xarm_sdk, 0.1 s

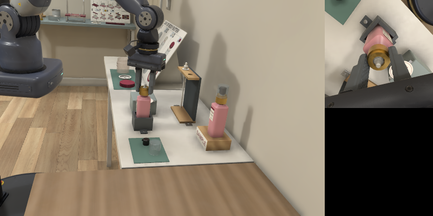R 517 -167 137, 0 0 -100, -94 35 0, 32. Base. Camera 533 -1089 464, 5 92 -39, 100 -1 9
arm.set_servo_cartesian([517.4, -167.3, 136.9, 179.9, -0.2, -110.2])
arm.set_gripper_position(249)
base.move(0.0, 0.0, 0.0)

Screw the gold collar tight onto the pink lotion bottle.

arm.set_servo_cartesian([517.2, -167.6, 136.4, 180.0, -0.3, -110.2])
arm.set_gripper_position(0)
base.move(-0.2, -0.1, 0.0)
